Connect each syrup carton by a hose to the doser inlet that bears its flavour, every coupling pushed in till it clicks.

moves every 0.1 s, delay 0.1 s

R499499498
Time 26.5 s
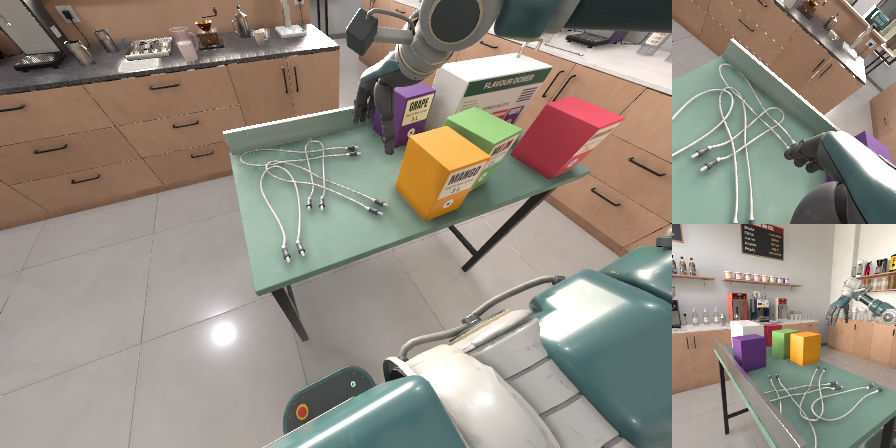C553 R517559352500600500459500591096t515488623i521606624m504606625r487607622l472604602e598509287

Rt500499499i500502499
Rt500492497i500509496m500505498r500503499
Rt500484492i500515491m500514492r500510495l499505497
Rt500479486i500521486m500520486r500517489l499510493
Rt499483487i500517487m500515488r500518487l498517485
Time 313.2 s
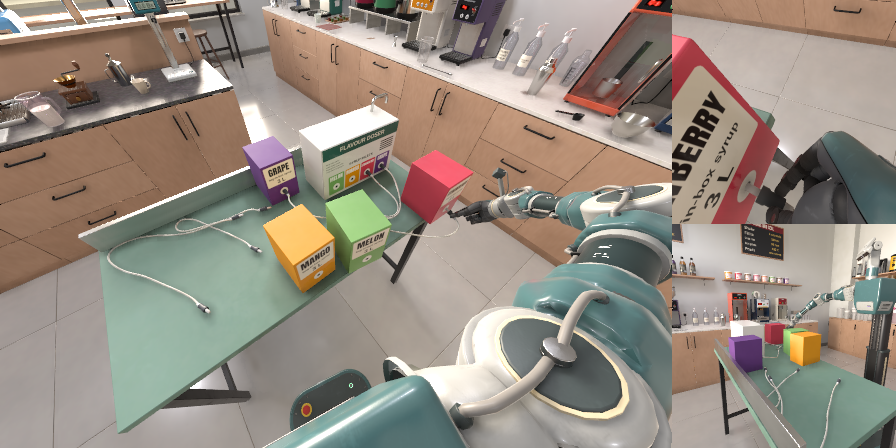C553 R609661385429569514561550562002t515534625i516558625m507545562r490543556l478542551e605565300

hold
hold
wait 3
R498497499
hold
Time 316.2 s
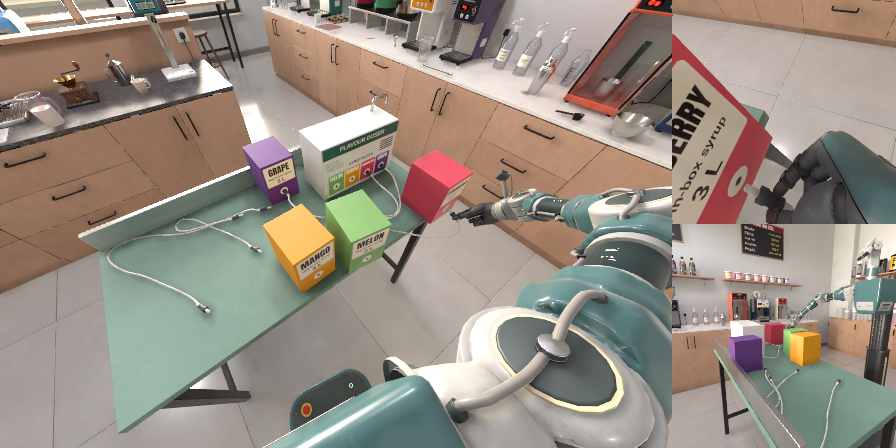C553 R611661382429569514561550562002t515534625i517558626m507545562r490543556l478542551e606565298

R495502505
R496500503
R497498502t502515495i501486495
R497498501
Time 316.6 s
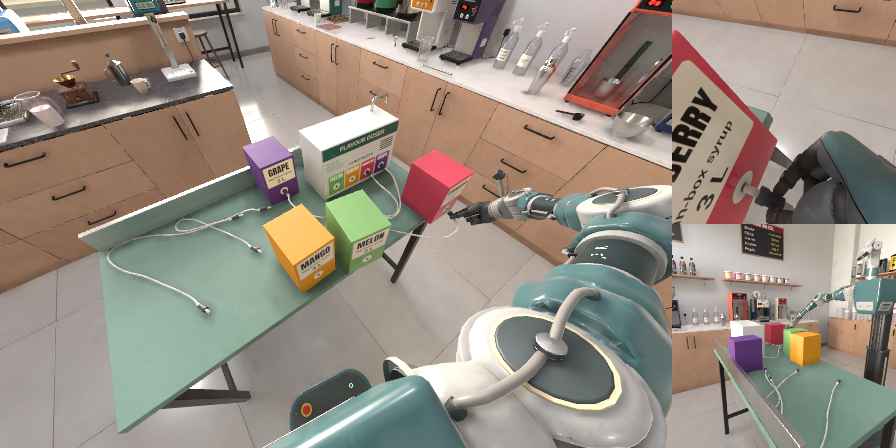C553 R609662384429569514561550562002t515534625i517558626m507545562r490543556l478542551e605566300

R497498500
hold
hold
hold
R501498496
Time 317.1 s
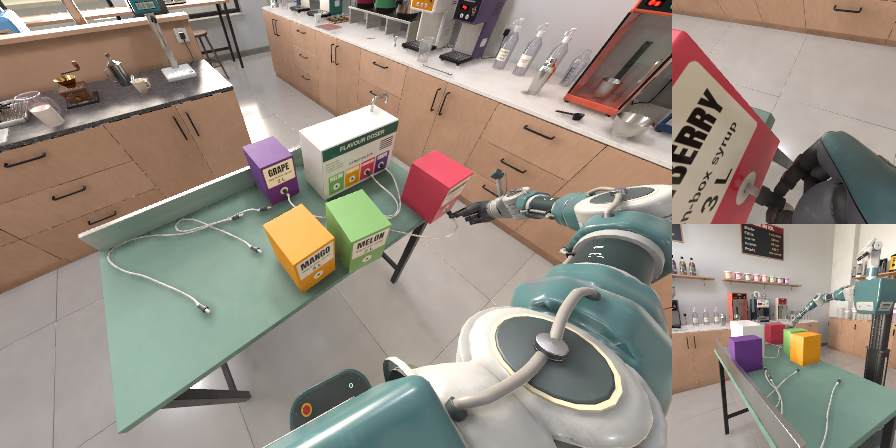C553 R609662385429569514561550562002t515534624i517558626m507545562r490543556l478542551e604567301

R503498493
R504498492
R503498492
hold
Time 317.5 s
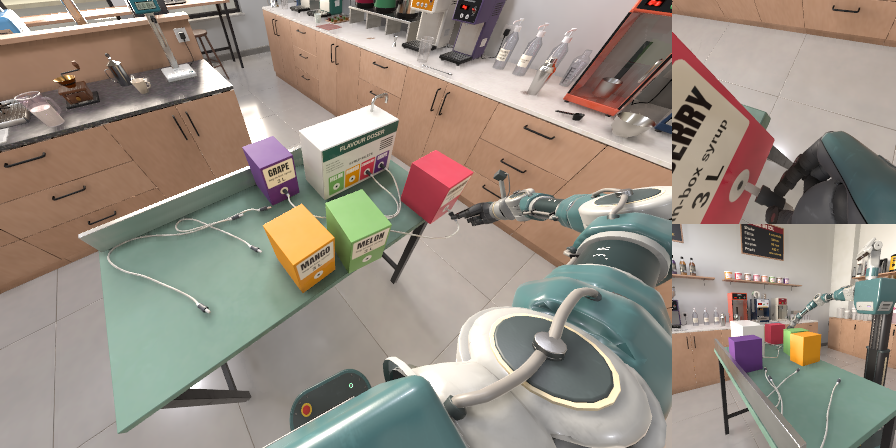C553 R610662383429569515561550562002t516534624i517558626m507545562r490543556l478542551e605566299

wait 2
R499499498
hold
R499498498
hold
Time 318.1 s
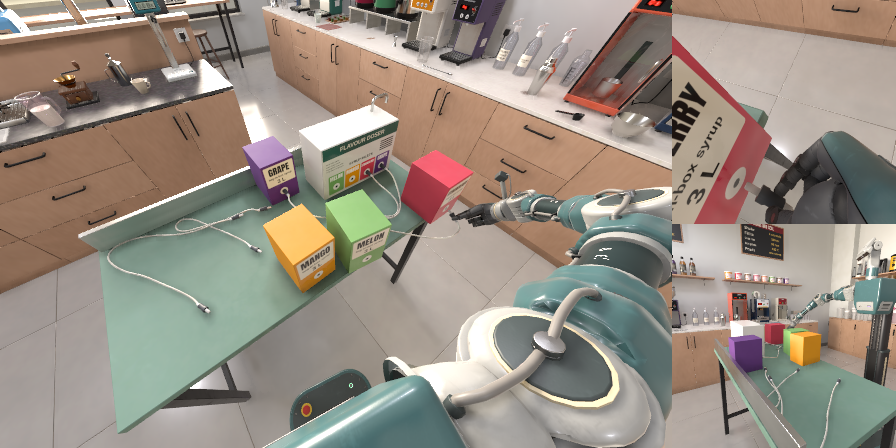C553 R611662383429569514561550562002t516534625i517558626m507545562r490543556l478542551e605566299

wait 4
R497499500
R495500501
R494500502
R495499502
